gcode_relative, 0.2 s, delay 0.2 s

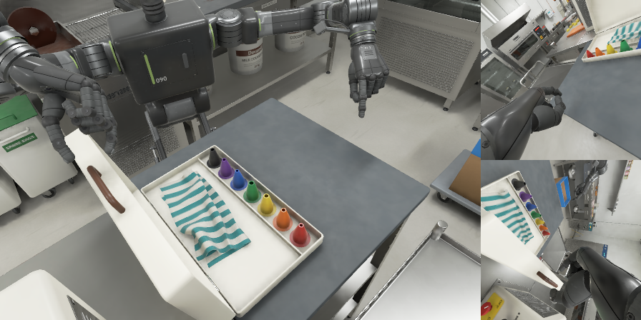R 631 -201 1212, 74 -8 -67, -4 99 -17, 24, tips 15 20 125, 15 74 126, 7 43 75, -10 40 66, -21 39 59. L 517 399 1022, 15 -4 -99, -94 31 -16, 0, tips 33 -78 94, 29 -110 121, 5 -41 64, -10 -38 59, -22 -37 54. Base. Camera 1027 -93 1508, -67 21 -72, 37 92 -8

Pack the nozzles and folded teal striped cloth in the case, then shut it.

T1 G91 G1 X13.5 Y-2.4 Z-11.4 A0.0 B0.0 C0.0 S12.6
T1 M100 (thumb) 0.1 3.1 -1.0
T1 M100 (index) 0.1 -4.0 -0.9
T1 M100 (middle) 0.0 -0.1 -1.2
